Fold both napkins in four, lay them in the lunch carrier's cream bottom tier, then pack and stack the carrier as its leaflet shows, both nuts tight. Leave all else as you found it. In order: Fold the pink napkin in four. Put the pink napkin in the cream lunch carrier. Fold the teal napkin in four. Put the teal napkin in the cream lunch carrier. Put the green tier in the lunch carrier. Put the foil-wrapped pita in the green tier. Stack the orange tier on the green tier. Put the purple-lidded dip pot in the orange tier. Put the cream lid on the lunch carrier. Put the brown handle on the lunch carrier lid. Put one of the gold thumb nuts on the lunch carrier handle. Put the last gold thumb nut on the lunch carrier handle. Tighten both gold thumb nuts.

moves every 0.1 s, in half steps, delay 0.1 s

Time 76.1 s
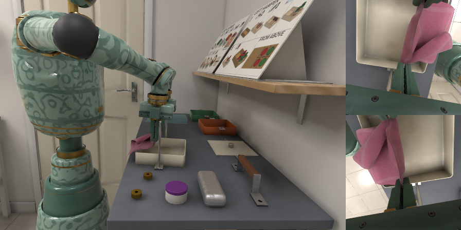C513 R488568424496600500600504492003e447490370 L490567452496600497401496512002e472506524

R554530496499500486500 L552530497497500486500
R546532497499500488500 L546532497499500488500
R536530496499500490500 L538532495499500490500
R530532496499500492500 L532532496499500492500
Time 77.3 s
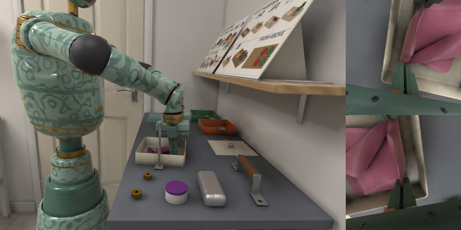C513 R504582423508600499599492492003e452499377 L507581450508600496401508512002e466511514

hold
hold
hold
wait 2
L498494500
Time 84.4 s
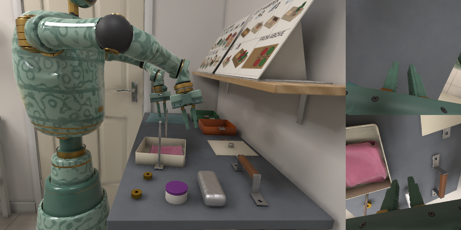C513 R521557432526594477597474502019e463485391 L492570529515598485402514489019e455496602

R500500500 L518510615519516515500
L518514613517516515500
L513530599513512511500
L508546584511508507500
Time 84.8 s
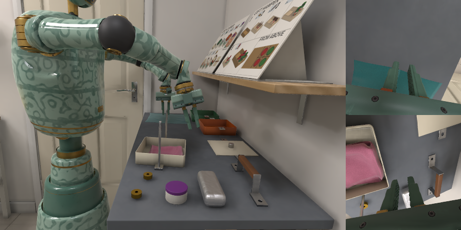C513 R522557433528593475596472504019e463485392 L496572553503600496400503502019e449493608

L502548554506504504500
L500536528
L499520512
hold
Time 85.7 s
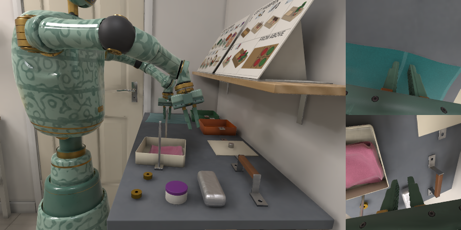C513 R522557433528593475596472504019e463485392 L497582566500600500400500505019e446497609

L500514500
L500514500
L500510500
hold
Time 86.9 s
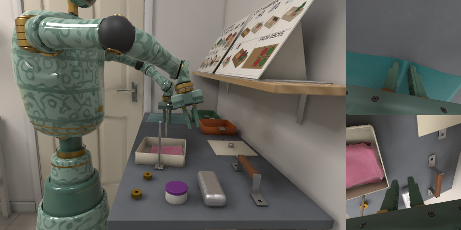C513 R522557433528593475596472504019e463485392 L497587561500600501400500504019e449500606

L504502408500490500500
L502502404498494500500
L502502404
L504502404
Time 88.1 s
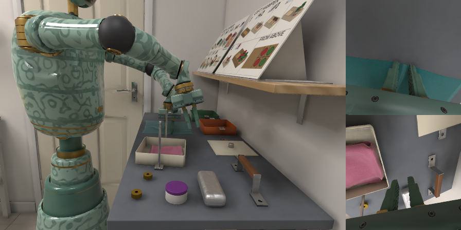C513 R522557433528593475596472504019e463485392 L499587505500600501400500497019e473507568

L501502424
L500502446
L500502472
hold
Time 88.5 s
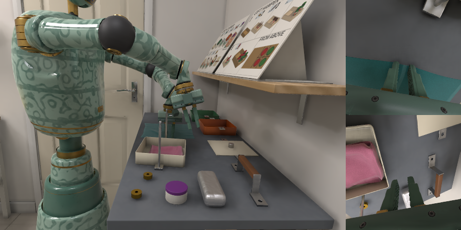C513 R522557433528593475596472504019e463485392 L500587490500600501400500497019e475508554

hold
L500502498500500500500
hold
hold
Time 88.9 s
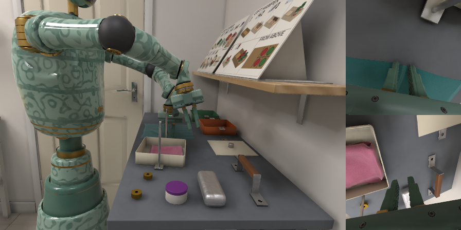C513 R522557433528593475596472504019e463485392 L500587488500600501400500497019e475509553

R500498500500500500521 L500482500498500500521
L500464504
L500456528
R498500502 L496462556
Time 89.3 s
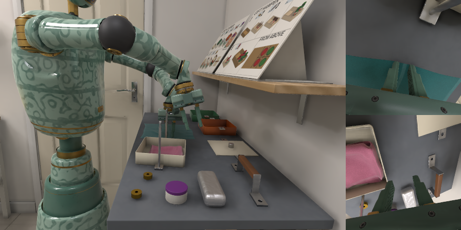C513 R522557433528593475596472504040e463485392 L500583488500600500400500497019e475506554

R501500516 L495474576
R504500532 L496488584
R505498542 L496496584
R505498544 L496496584
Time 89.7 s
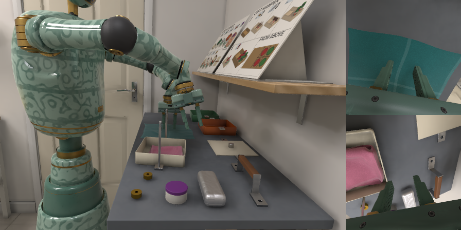C513 R523557436528593475596472504040e464486395 L499578502500600500400500497040e474502568

R505500544 L496494586
R503500544 L496494584
R493502551500500502500 L496496586
R484504557500500506500 L496496584
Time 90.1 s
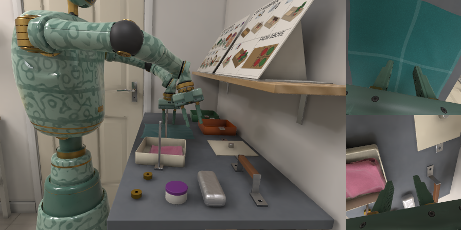C513 R524557445528593475596472504040e467486403 L499577520500600500400500497040e468501584

R470508568503500510500 L496496586500498500500
R461510575503500514500e509498551 L495498582
R457512577503500514500 L495504580
R457510579503500514500 L495512573
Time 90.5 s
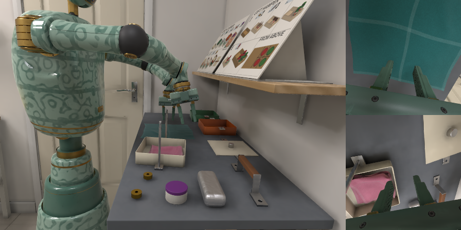C513 R518559459521595476598479503040e470486413 L498577538500600500400500496040e459499597

R455512579503500514500 L497524548
R455512579503500514500 L499532520
R455512577503498516500 L500522504
R457514575505498514500
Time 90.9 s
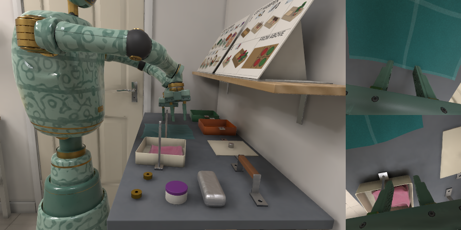C513 R509561476512597478599489503040e471488426 L498581549500600499400500496040e454500602

R461528571505500514500 L500498500500500500500
R466544562503500512500
R477564540
R489574517
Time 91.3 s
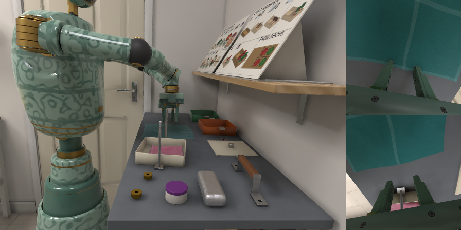C513 R501567491502598480600499503040e469494439 L498582549500600500400500496040e454501602

R496566504502500500500 L498500498
R500546500
R500522500
hold
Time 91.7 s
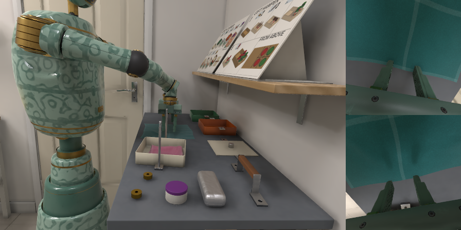C513 R500580493501598481600500503040e467503444 L498582549500600500400500496040e454501602

hold
hold
hold
R498500500
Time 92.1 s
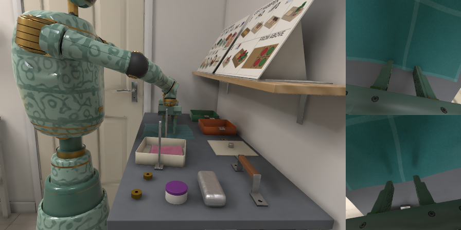C513 R500581493501598481600500503040e467503443 L498582549500600500400500496040e454501602

R494506498500498500500 L492504501
R490512499 L486510501
R492516499500498500500 L488516501500498500500
R496518500 L494520500
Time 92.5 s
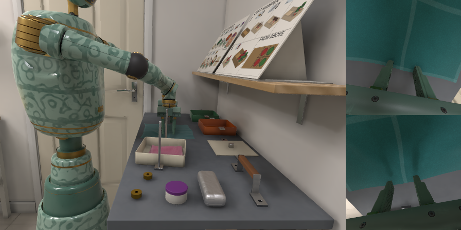C513 R499583493501598481600500504040e466504443 L496584549500600500400500496040e454501602

R498516500 L498516500
R498510500 L500510500
R500506498 L498506500
R500506498 L498506500
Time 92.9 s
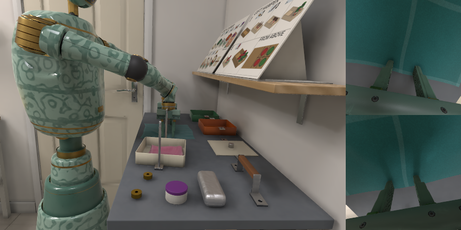C513 R499586493501598481600500505040e466506444 L496587549500600500400500495040e453503602

R500506500 L500506500
R500506500 L500508500
R500508500
hold
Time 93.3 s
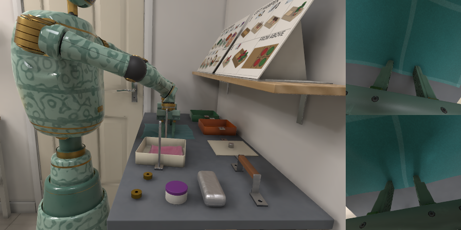C513 R499587493501598481600500505040e465507444 L496587549500600500400500495040e454503601

hold
R500506500
hold
L498506500
R500506500500500502500
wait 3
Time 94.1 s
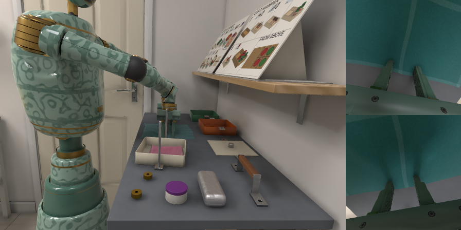C513 R499587493501598481600500505039e465507444 L496587549500600500400500495040e454503601

R500506500500500500500
L498506500500500502500
hold
R500504500500500500500
hold
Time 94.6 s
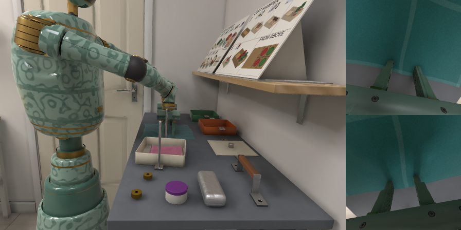C513 R499587493501598481600500505040e465507444 L496587549500600500400500495040e454503601

hold
hold
R500506500 L498508500
hold
hold
L498506500
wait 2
R500506500500500500490 L498506500500500500490
R500506500500500500490 L498508500500500500490
R500506500500500500490 L500508500500500500490
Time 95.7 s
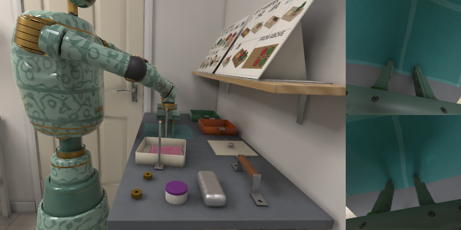C513 R499587493501598481600500505030e465507444 L496587549500600500400500495030e454503601

R500506500500500500490 L500506500500500502490
R500506500500500500490 L500506500500500502490
R500506500500500500490 L500508500500500500490
R500506500500500500490 L498508500500500500490
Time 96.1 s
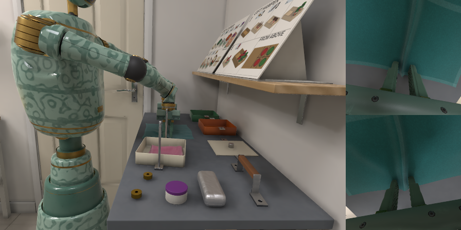C513 R499587493501598481600500505020e465507444 L496587549500600500400500495020e454503601

R500506500500500500494 L498506500500500500494
R500506500500500500494 L498506500500500500495
hold
L498508500
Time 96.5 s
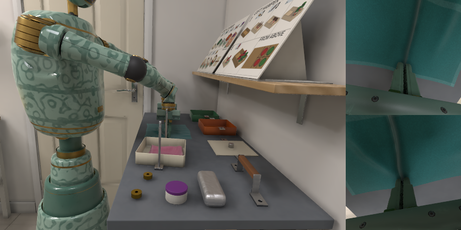C513 R499587493501598481600500505003e465507444 L496587549500600500400500495003e454503601

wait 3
L498506500
hold
hold
L498508500
hold
hold
R500508498 L498506500
hold
R500506498
L498508500
hold
hold
L498506500
hold
hold
L498508500
hold
R500508498
L498506500
hold
R500506498
L498508500
hold
hold
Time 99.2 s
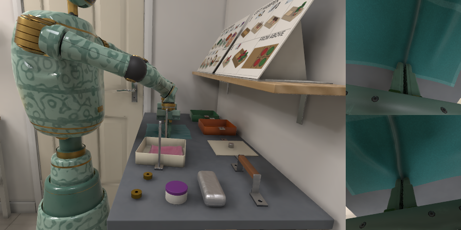C513 R499587493501598481600500505003e465507444 L496587549500600500400500495003e454503601

L498506500
hold
hold
L498508500
hold
R500508498
L498506500
hold
R500506498
L498508500
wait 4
R500488498 L498488500
R498466498 L498468500498502502500
R498440498500502500500 L500440500498502500495
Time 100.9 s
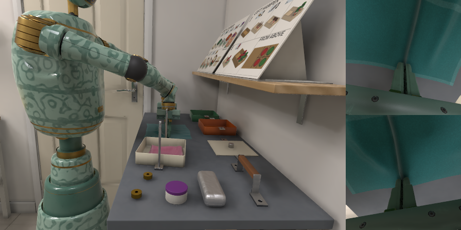C513 R499585493501598481600500505002e466506444 L496586549500600500400500495002e454503602

R492426499 L498424498500502500500
R484420493 L487420493
R473422490498502500500 L477424489500502502500
R461430483 L465432484
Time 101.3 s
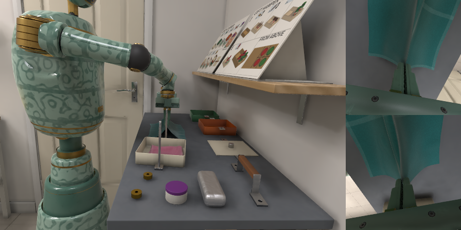C513 R496570492501598481600499504002e469497439 L494570548500600500400500496002e452496605

R449440479500502502500 L453440479500502500500
R440448474500504502500 L444448474
R436454472 L438454472500502502500
R434458472 L436458472500504502500
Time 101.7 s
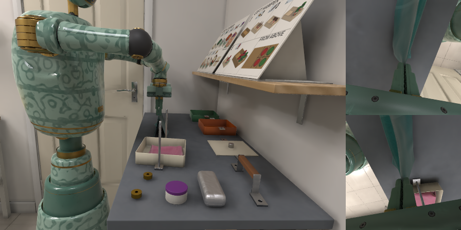C513 R486558488501598481600499502002e471486430 L485558544501600500400501498002e450491607

R436460474498502502500 L440462474
R449468479 L453470479
R465478484 L467480484
R483490491 L484490493
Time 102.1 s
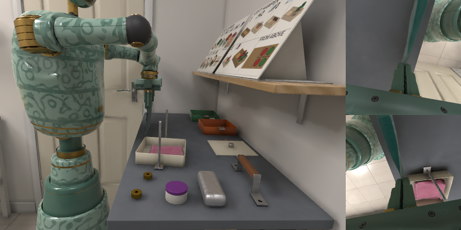C513 R474550483501598481600499501002e471478424 L474551539500600500400500499002e449487608

hold
R498500500
hold
R498500500
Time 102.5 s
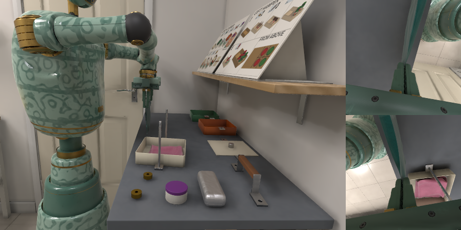C513 R473549482500598480600500501002e471476423 L472550539500600500400500499002e450486608

L500500498
hold
hold
hold
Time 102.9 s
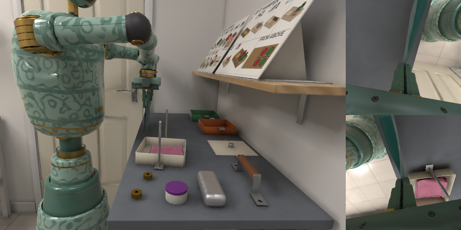C513 R473549482500598480600500501002e471476423 L473550539500600500400500499002e450486608

hold
hold
hold
hold
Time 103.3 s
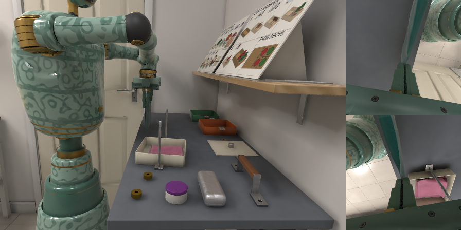C513 R473549482500598480600500501002e471476423 L473550539500600500400500499002e450486608

hold
hold
hold
hold
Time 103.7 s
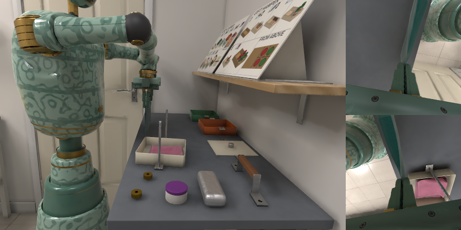C513 R473549482500598480600500501002e471476423 L473550539500600500400500499002e450486608

hold
hold
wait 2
R502502500 L502502500
R520514501 L518514501500500502500
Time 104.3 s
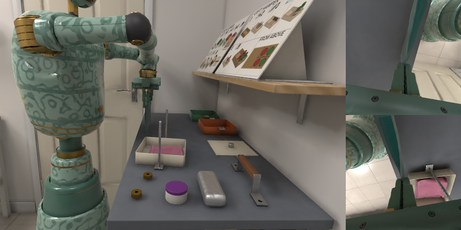C513 R473549482500598480600500501002e471476423 L473550539500600500400500499002e450486608

R540528499500500502500 L540528499
R556540500 L558538500
R568544499500500502500 L570542501500500500500
R572544499500500502500 L572544501500500502500
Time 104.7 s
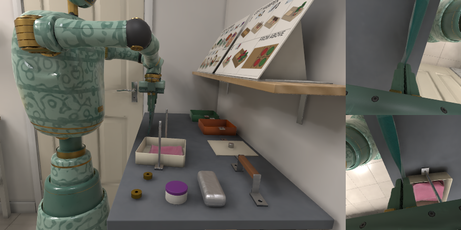C513 R480555482499598480600501501002e471481424 L480556539498600500400498499002e453489605

R570544499 L570544501
R564546500500500500500 L564546502500500500500
R558550500500500502500 L558548502
R550550501 L552550501500500500500
